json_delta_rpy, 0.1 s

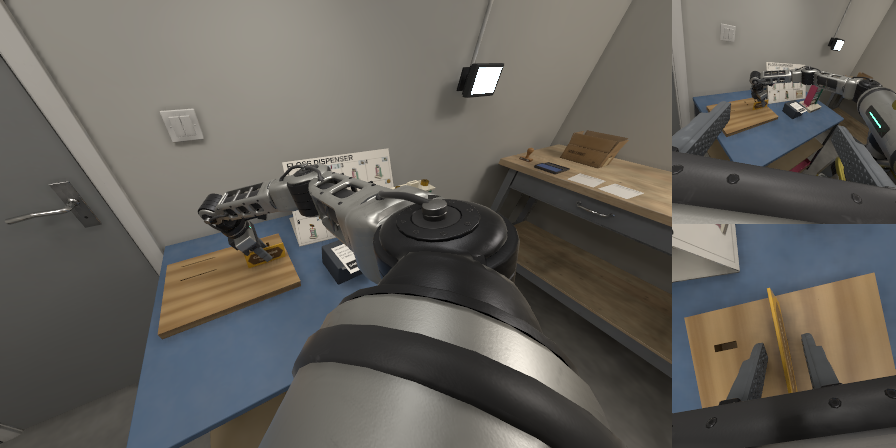R 484 -453 66, -27 -33 -90, -78 63 0, 38. L 375 247 496, 7 -98 -16, -99 -8 7, 110. Base. Head -66 37. Camera 76 -80 558, 33 -73 -60, -91 -41 0

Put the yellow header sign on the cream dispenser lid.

{"right": {"position": {"x": 0.3, "y": 0.2, "z": -0.4}}}
